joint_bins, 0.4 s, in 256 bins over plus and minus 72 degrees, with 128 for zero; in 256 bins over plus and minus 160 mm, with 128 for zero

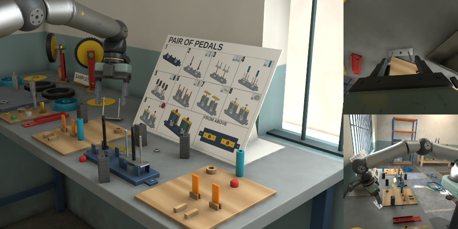R joints -6 71 17 40 -22 88 -14, 685 114 819, -27 -17 -95, 55 -84 0, 77. Torso joints 483. Camera -54 -1015 1196, 63 71 -30, 75 -67 -1

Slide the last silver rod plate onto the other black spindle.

128 131 128 128 128 125 128 180 128
